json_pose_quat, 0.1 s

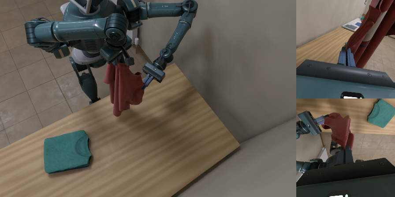R 403 -53 1352, -15 -1 -99, 27 -96 -3, 3. L 459 50 1136, 36 -90 -26, -93 -37 -1, 3. Base. Camera 846 -243 2010, -33 29 -90, 53 85 8
{"right": {"position": [0.403, -0.053, 1.352], "rotation": [0.005, -0.988, -0.137, 0.073], "gripper": 0.003}, "left": {"position": [0.459, 0.050, 1.136], "rotation": [0.338, 0.654, -0.450, 0.506], "gripper": 0.003}, "base": [0.000, 0.000, 0.000]}

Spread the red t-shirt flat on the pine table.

{"right": {"position": [0.408, -0.055, 1.353], "rotation": [0.007, -0.977, -0.206, 0.057], "gripper": 0.000}, "left": {"position": [0.458, 0.071, 1.148], "rotation": [0.334, 0.661, -0.471, 0.479], "gripper": 0.001}}
